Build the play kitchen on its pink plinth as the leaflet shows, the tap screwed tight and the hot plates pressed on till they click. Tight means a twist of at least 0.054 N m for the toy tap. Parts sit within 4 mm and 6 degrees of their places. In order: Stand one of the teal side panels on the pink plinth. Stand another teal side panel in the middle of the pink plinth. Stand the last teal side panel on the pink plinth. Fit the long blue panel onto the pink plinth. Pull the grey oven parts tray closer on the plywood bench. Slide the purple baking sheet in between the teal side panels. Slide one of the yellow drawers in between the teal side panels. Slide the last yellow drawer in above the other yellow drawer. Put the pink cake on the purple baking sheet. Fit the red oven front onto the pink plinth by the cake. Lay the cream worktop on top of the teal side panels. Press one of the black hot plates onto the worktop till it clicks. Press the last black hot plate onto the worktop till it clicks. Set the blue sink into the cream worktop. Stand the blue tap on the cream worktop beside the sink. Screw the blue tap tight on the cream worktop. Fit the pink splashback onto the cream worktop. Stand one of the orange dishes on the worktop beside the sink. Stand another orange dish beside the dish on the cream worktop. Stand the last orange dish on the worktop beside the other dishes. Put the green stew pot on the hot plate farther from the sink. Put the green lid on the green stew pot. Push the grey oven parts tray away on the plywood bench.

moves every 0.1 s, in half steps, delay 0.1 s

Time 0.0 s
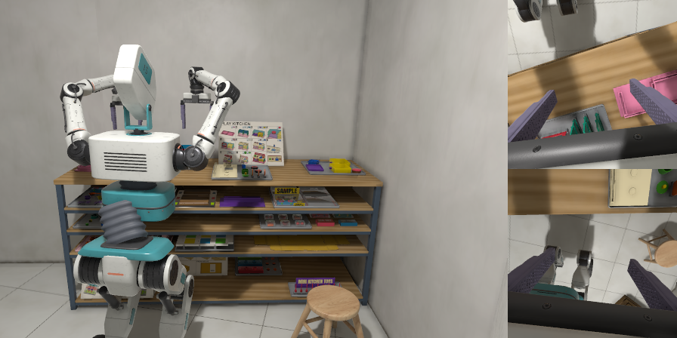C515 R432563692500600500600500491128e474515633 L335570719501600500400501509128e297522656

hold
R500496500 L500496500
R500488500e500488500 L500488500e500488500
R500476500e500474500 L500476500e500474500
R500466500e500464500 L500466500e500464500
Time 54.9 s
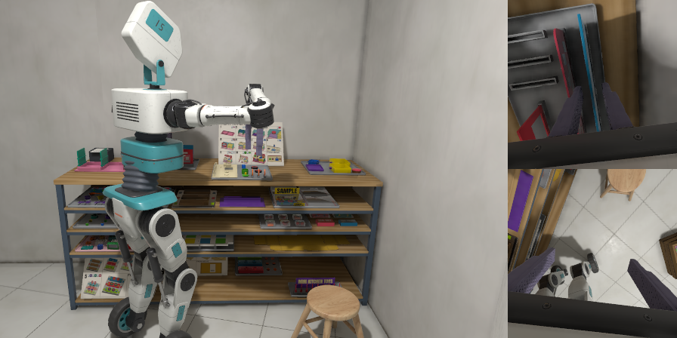C515 R503580641500600500536500407128e509530568 L366615815500600501493499600034e327541751

hold
hold
hold
hold
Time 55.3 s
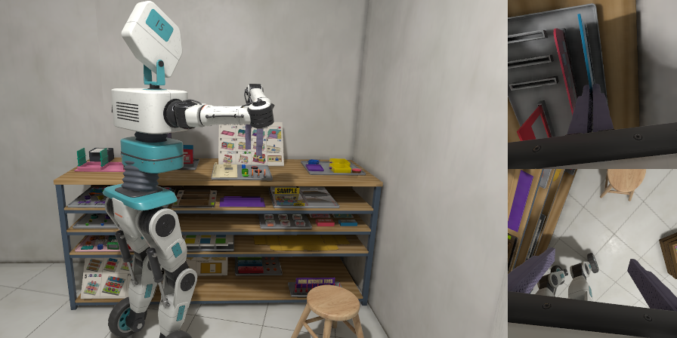C515 R503580641500600500536500407128e509530568 L366615815500600501493499600003e327541751

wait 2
L500488500
L499472499
L494448497
L486428495
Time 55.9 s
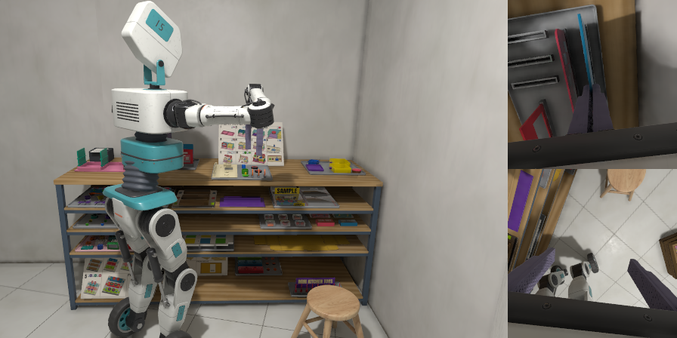C515 R503580641500600500536500407128e509530568 L366612815500600501493499600003e326540751

L464420486
L443426477
L425442469
L415458465
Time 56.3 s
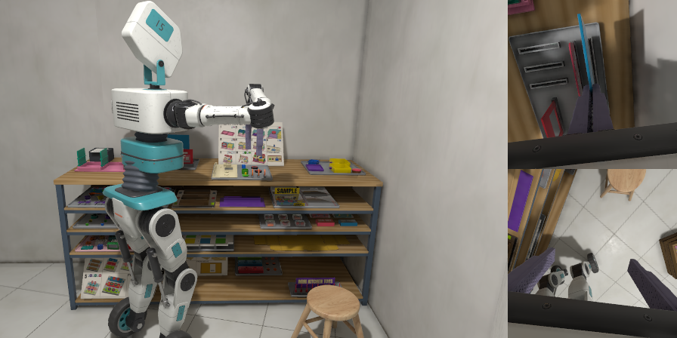C515 R503580641500600500536500407128e509530568 L358596812500600501493499600003e318535749

L409472462
L407484462
L405488461
L405488461
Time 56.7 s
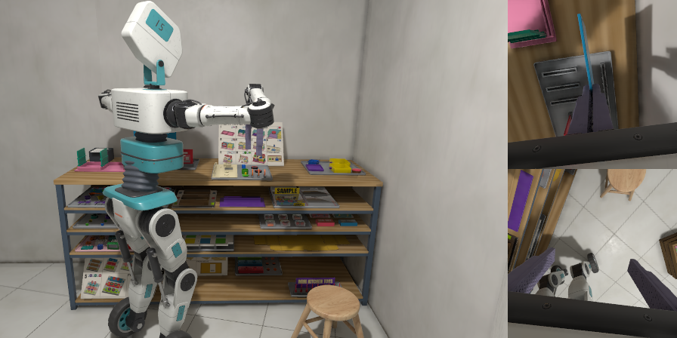C515 R503580641500600500536500407128e509530568 L339589804500600501493499600003e300534739

L405486461
L405486461
L407486462
L407488462e457504449
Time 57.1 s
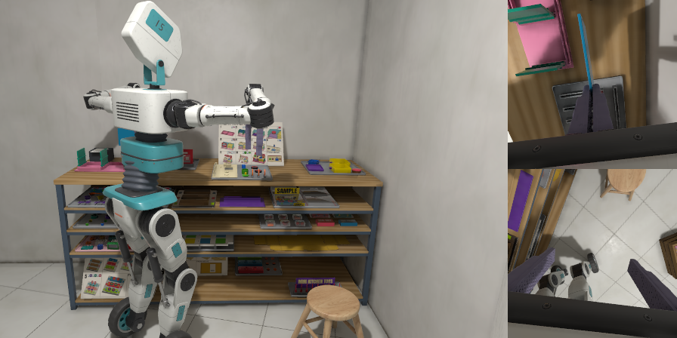C515 R503580641500600500536500407128e509530568 L318586794500600501493499600003e287534727

L405488461e460508449
L405486461e464508450
L407486462
L407490462e474494449
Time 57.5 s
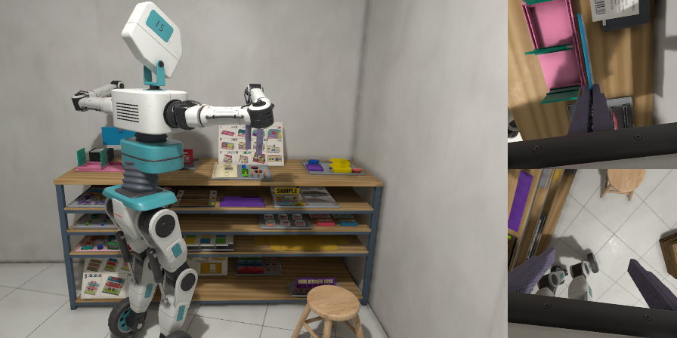C515 R503580641500600500536500407128e509530568 L297583785501600501494499600003e278535714

L412494465e478480453
L425498469e482470458
L453504480e489476474
L477510492e495486487
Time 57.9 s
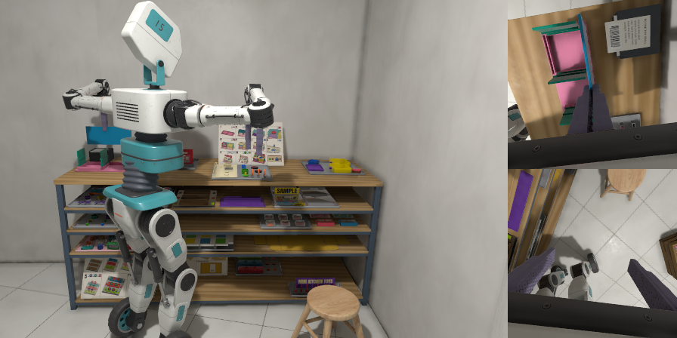C515 R503580641500600500536500407128e509530568 L278582777501600501494499600003e273532703

L491510497e499494499
hold
hold
hold
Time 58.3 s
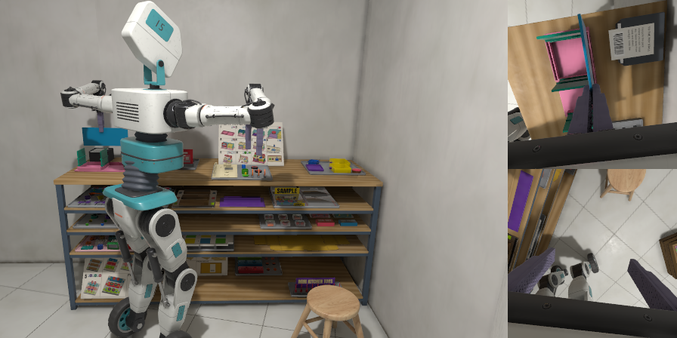C515 R503580641500600500536500407128e509530568 L275584776500600501494499600003e272530701

L503510500500500500500
L503526500
L501548499
L500568500
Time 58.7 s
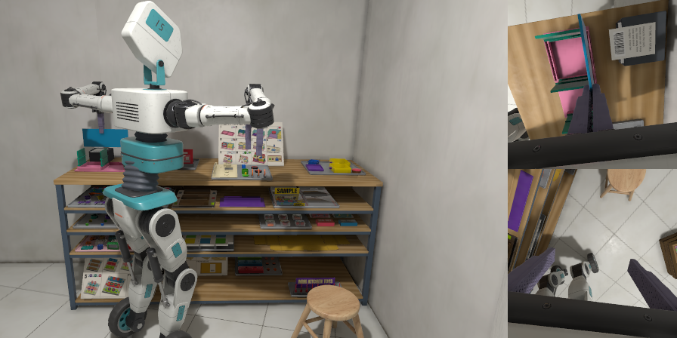C515 R503580641500600500536500407128e509530568 L275586776500600501494499600003e272530701

L501576501
L501572501
L500552500e500510503
L500532500
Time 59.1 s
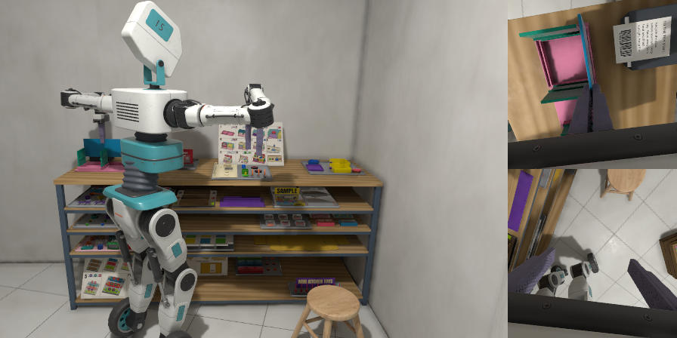C515 R503580641500600500536500407128e509530568 L275602776500600500493500600003e272531701

L500514500
hold
hold
L501502499500500497500
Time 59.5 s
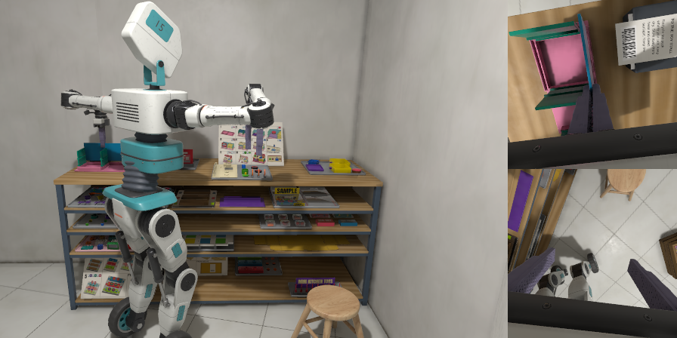C515 R503580641500600500536500407128e509530568 L275607776500600501493499600003e272532701

L503506500501500493500
L500508500
L500508500500500497500
L500508500
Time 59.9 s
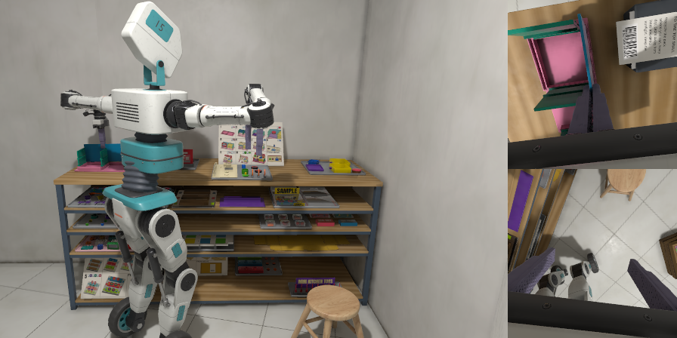C515 R503580641500600500536500407128e509530568 L276608776503600501493499600003e272532700

L500506500
L497504500
L496500499
L493498499
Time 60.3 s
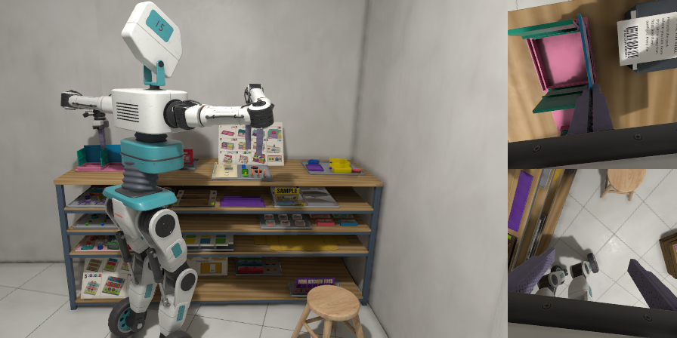C515 R503580641500600500536500407128e509530568 L275610776504600501493499600003e272532701

L493500499
L494506500
L497512500
L500514500500500506500
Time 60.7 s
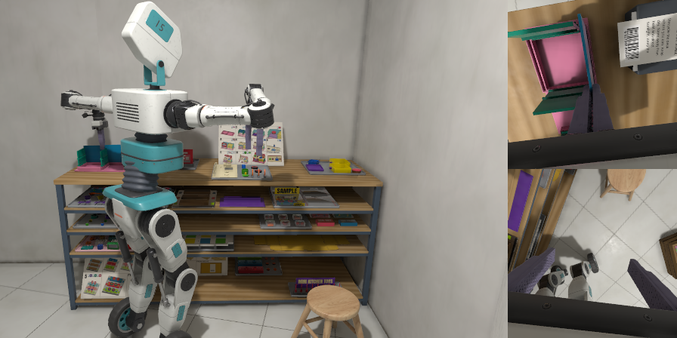C515 R503580641500600500536500407128e509530568 L275610776505600501493499600003e272533700

L501514499
L503512500500500506500
L503512500500500506500
L503508500499500504500
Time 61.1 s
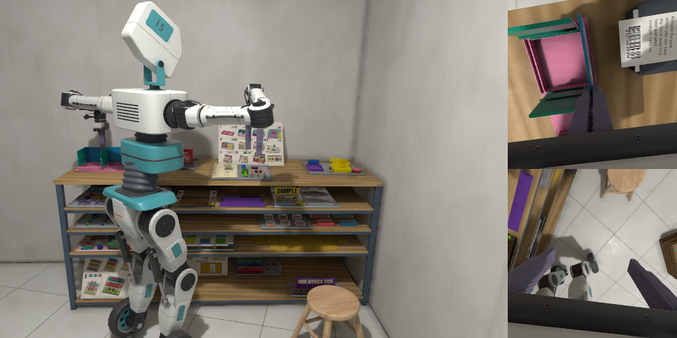C515 R503580641500600500536500407128e509530568 L275613776501600501493499600003e272532701

hold
hold
L500502500500500500523
hold
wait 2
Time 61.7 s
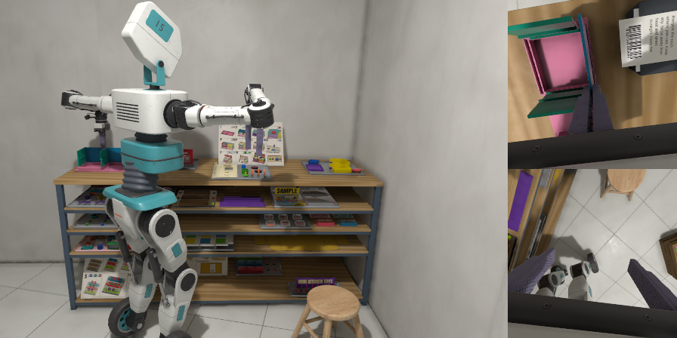C515 R503580641500600500536500407128e509530568 L276614776500600501493499600003e272532701

hold
hold
L500492500
L500480500
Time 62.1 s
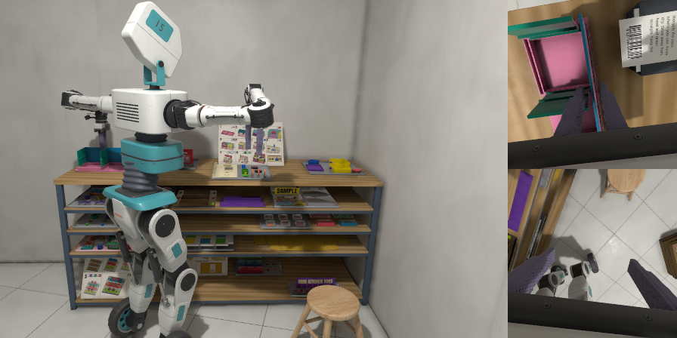C515 R503580641500600500536500407128e509530568 L276614776500600501493499600026e272532701

L504460501500502500500
L511440502500508500497e499502499
L524440506500518500500
L542456514500528500500
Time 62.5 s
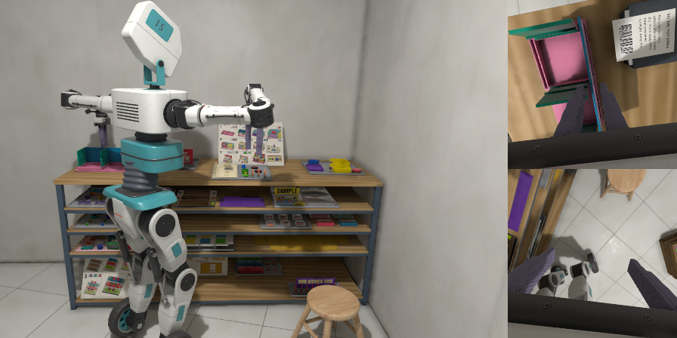C515 R503580641500600500536500407128e509530568 L277603776500600501498499600026e272532701

L549472518497536500500
L552476518497538500500
L553476519500536500500
L552474518500536500500
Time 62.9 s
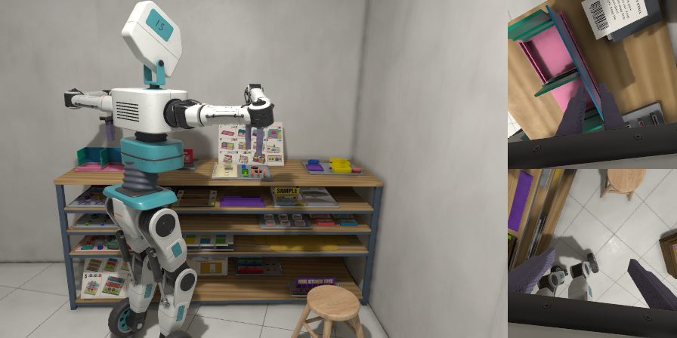C515 R503580641500600500536500407128e509530568 L288597780500600500524500597023e274531706

L546478515500532500500
L536484511500524500500
L521490506500516500500
hold
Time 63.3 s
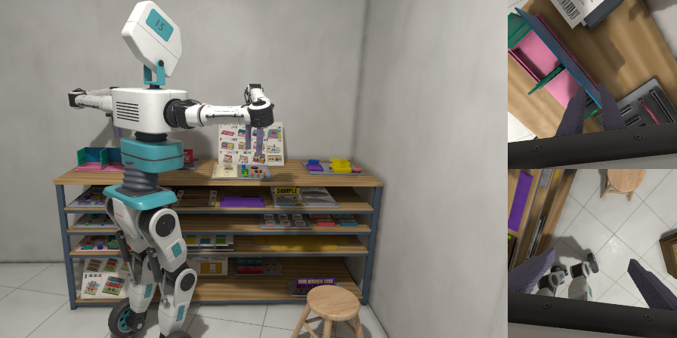C515 R503580641500600500536500407128e509530568 L297592784500600500545500589023e276531711

L501500501
hold
hold
B500500497
B500500490
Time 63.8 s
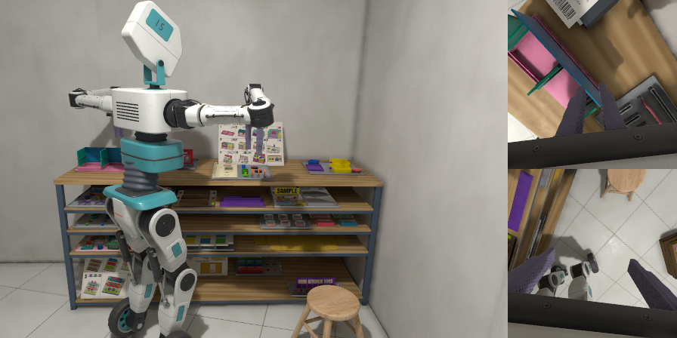C515 R503580641500600500536500407128e509530568 L298592784500600501546499589023e277532712

B500500479
L503500500 B500500468
R501500499 B500500457
R500500497 B500500448
